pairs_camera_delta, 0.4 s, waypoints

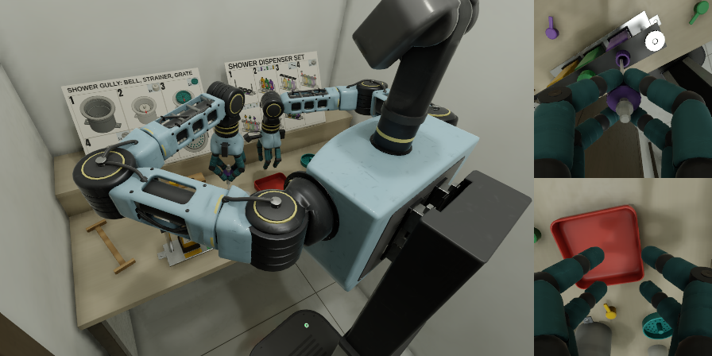R 3 -62 1044, -6 75 66, -34 -64 69, 31, tips 18 -24 131, 19 24 131, -19 24 131, -19 -24 131. L -108 -14 802, -6 75 66, 100 6 2, 0, tips 19 8 129, 19 -8 129, -19 -8 129, -19 9 129. Base. Camera 778, 6 -75 -66

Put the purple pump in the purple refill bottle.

R: position x=+0 y=+0 z=+0 grip=+1 thumb thumb_x=+0 thumb_y=+0 thumb_z=+0 index index_x=+0 index_y=+0 index_z=+0 middle middle_x=+0 middle_y=-1 middle_z=+0 ring ring_x=+0 ring_y=+0 ring_z=+0 | L: position x=-5 y=+51 z=+45 rotation rx=+0.1 ry=+0.0 rz=+0.1 thumb thumb_x=+0 thumb_y=-4 thumb_z=-2 index index_x=+0 index_y=+8 index_z=-3 middle middle_x=+0 middle_y=+8 middle_z=-3 ring ring_x=+0 ring_y=-9 ring_z=-4 | base forward=+0 left=+0 turn_left=+0.0
